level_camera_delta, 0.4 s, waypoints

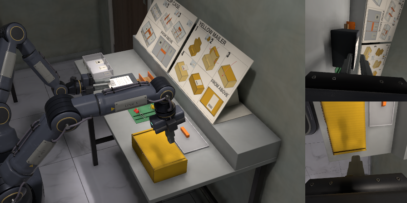R 67 896 1020, 16 98 7, 90 -18 40, 0. L -212 994 1528, 92 10 37, 9 -100 4, 20. Base. Camera 1073, 0 58 81, 100 0 0

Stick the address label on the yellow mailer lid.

R500500500 L505500502500500499480 B500500500
